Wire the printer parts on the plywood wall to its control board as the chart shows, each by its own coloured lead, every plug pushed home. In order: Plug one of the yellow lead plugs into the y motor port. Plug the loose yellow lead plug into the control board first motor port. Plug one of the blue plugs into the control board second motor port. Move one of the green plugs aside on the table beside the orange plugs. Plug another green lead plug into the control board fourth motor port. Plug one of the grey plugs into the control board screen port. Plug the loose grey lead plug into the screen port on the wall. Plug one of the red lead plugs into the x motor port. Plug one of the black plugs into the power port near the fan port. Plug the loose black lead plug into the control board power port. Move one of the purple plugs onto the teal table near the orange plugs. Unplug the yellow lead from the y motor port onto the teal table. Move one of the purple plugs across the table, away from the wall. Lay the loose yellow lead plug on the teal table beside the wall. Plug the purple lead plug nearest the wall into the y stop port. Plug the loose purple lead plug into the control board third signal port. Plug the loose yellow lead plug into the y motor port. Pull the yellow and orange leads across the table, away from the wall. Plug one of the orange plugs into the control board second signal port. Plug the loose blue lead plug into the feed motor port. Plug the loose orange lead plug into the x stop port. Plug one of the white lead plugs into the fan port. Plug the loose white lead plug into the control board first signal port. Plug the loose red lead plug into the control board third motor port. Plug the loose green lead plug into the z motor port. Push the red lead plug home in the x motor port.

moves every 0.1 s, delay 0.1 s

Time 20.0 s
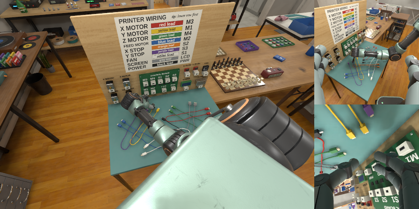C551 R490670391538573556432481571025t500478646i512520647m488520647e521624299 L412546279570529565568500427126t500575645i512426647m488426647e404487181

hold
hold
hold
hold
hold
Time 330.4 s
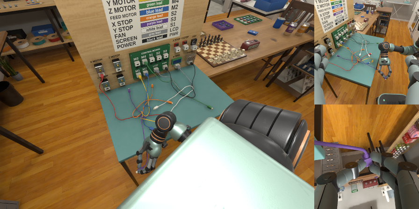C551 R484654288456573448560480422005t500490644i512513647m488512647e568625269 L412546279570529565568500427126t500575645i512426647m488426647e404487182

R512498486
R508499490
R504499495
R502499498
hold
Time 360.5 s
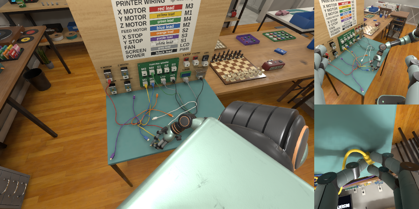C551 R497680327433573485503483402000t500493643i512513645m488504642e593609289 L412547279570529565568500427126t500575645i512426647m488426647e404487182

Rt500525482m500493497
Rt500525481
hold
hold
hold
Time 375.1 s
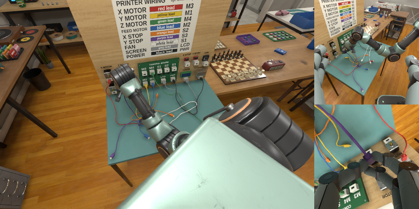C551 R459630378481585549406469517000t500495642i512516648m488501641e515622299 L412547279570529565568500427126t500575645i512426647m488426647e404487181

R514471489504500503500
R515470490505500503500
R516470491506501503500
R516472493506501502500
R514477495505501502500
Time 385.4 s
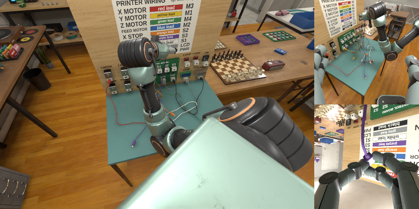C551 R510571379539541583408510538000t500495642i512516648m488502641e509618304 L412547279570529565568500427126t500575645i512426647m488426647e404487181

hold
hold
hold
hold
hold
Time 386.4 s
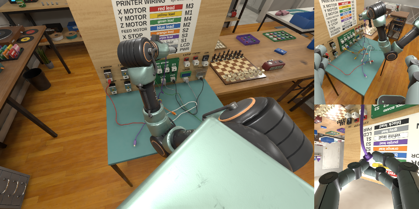C551 R510571379539540583408510539000t500495642i512516648m488502641e509619303 L412547279570529565568500427126t500575645i512426647m488426647e404487181

hold
hold
hold
hold
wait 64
R502486499504502504500
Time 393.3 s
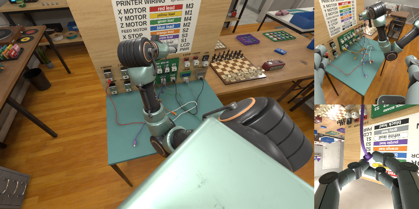C551 R510571379539540583408510539000t500495642i512516648m488502641e509619303 L412547279570529565568500427126t500575645i512426647m488426647e404487181

R502472498508505508500
R503465497510506510500
R503463497511505510500
R503462498511504510500
R503462498511504509500
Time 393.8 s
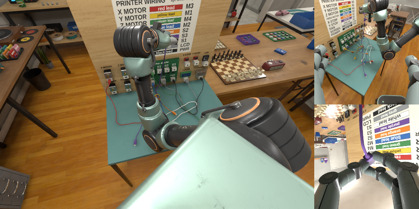C551 R510558378540535585411493545000t500495642i512516648m488502641e502613307 L412547279570529565568500427126t500575645i512426647m488426647e404487182

R504463498511503507500
R503463498511502507500
R503466498510501506500
R503471498509500504500
R503483498506500502500
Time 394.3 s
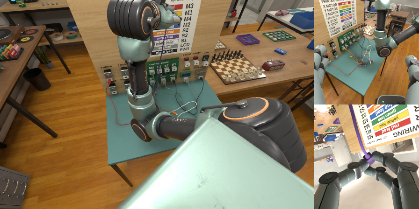C551 R511539378540524588416472546000t500495642i512516648m488502641e493603312 L412547279570529565568500427126t500575645i512426647m488426647e404487181

R502494499
hold
hold
hold
hold
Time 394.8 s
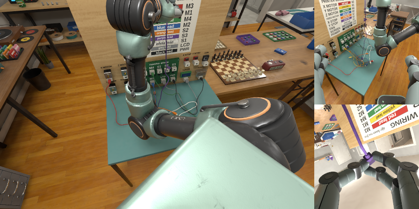C551 R511535378540520589416469544000t500495642i512516648m488502641e491601313 L412547279570529565568500427126t500575645i512426647m488426647e404487181

R502499499
hold
hold
hold
hold
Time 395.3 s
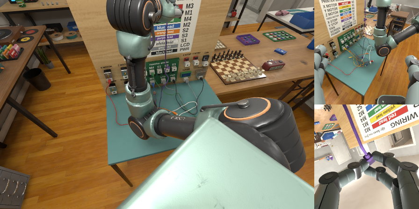C551 R511535377540520589416469544000t500495642i512516648m488502641e491601313 L412547279570529565568500427126t500575645i512426647m488426647e404487181

hold
hold
hold
hold
hold
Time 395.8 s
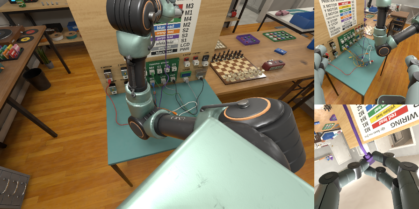C551 R512535377540520589416469544000t500495642i512516648m488502641e491601313 L412547279570529565568500427126t500575645i512426647m488426647e404487181

hold
hold
hold
hold
hold
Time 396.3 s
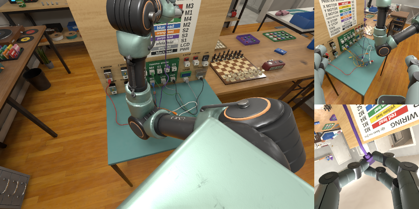C551 R512535377540520589416469544000t500495642i512516648m488502641e491601313 L412547279570529565568500427126t500575645i512426647m488426647e404487181

hold
hold
R501487500
R501475500
R501470499
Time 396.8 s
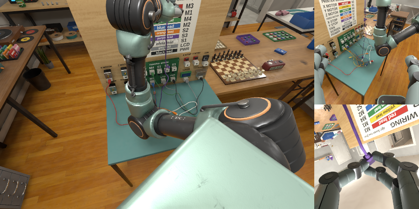C551 R511533378540520590416469544000t500495642i512516648m488502641e490600314 L412547279570529565568500427126t500575645i512426647m488426647e404487181

R502473499
R502483499
hold
hold
hold
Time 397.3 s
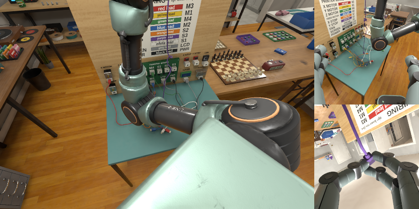C551 R511523377540520589416469545000t500495642i512516648m488502641e487590319 L412547279570529565568500427126t500575645i512426647m488426647e404487181

hold
hold
hold
B495501500
B483503500
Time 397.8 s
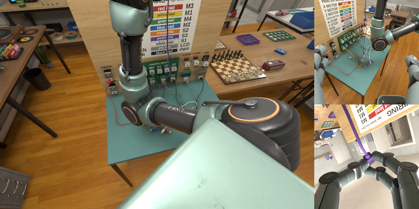C551 R511523377540520589416469544000t500495642i512516648m488502641e487590319 L412547279570529565568500427126t500575645i512426647m488426647e404487181

B467506499
B455508499
B447509500
B446510500
B453509499
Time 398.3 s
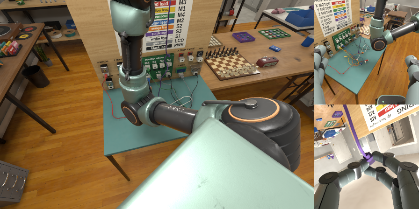C551 R512523377540520589416468545000t500495642i512516648m488502641e487590318 L413546278570529565568500427126t500575645i512426647m488426647e405488179

R496502506 B465506499
B481503500
hold
hold
hold
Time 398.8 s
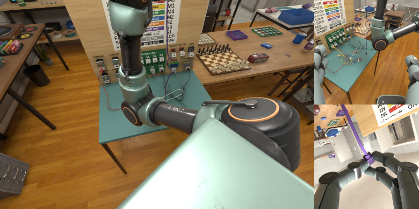C551 R511522378540520590416468544000t500495642i512516648m488502641e486590321 L412547279570529565568500427126t500575645i512426647m488426647e403488184

hold
hold
hold
hold
hold
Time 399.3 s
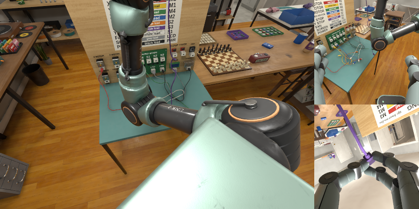C551 R512523377540520590416468544000t500495642i512516648m488502641e486590320 L412546279570529565568500427126t500575645i512426647m488426647e404488181

hold
hold
hold
hold
hold
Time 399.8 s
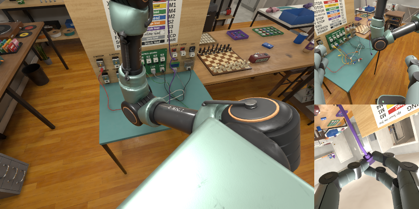C551 R511523377540520589416469545000t500495642i512516648m488502641e487590319 L412547279570529565568500427126t500575645i512426647m488426647e405487181

hold
hold
hold
hold
hold
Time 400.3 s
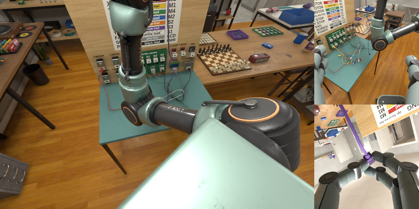C551 R511523377540520589416469544000t500495642i512516648m488502641e487590319 L412547279570529565568500427126t500575645i512426647m488426647e404487181

hold
hold
hold
hold
hold
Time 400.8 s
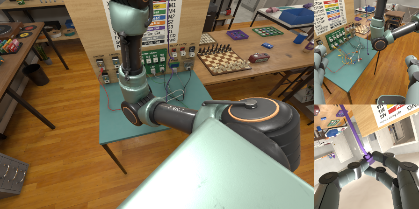C551 R511523377540520589416469544000t500495642i512516648m488502641e487590319 L412547279570529565568500427126t500575645i512426647m488426647e404487181

hold
hold
hold
hold
hold
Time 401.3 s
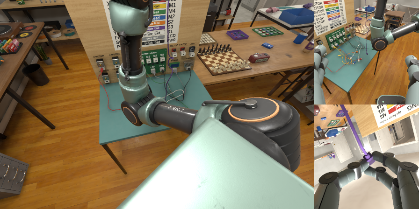C551 R511523377540520589416469544000t500495642i512516648m488502641e487590319 L412547279570529565568500427126t500575645i512426647m488426647e404487181

hold
hold
hold
hold
hold
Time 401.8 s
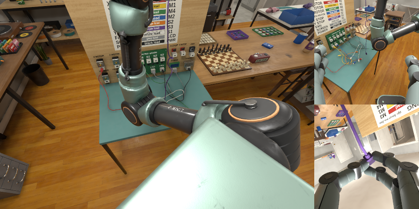C551 R511523377540520589416469544000t500495642i512516648m488502641e487590319 L412547279570529565568500427126t500575645i512426647m488426647e404487181

hold
hold
hold
R503506503499502500500
R504513508499504500500
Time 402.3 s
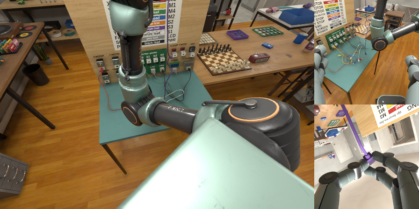C551 R511523377540520589416469544000t500495642i512516648m488502641e487590319 L412547279570529565568500427126t500575645i512426647m488426647e404487181

R506521512498507500500
R508525514498508500500
R511530515498510500500
R513534515498511500500
R516536513498512499500
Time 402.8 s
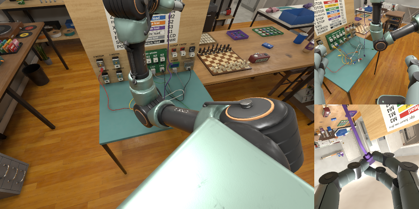C551 R515534384551522583422470556000t500495642i512516648m488502641e497598322 L412547279570529565568500427126t500575645i512426647m488426647e404488181

R518537512498513498500
R519538511499513497500
R519538510500511496500
R519539510499509495500
R518539510499508495500
